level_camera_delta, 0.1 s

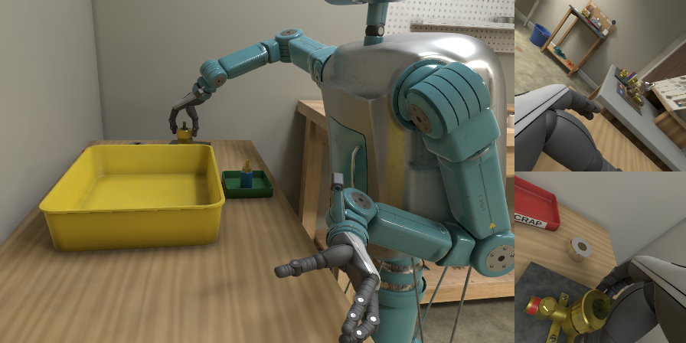R -231 317 1304, 1 100 0, -90 1 43, 61, tips 15 9 124, 21 85 125, 4 84 125. L 85 312 421, -78 13 -61, -62 -17 76, 96, tips 15 12 123, 21 -106 124, 4 -106 125. Base. Camera 390, 1 33 95, 100 -4 0

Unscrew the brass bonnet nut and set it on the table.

R498499500500547500501t500500500i500500500m500500500 L500500499500500500500 B500500500
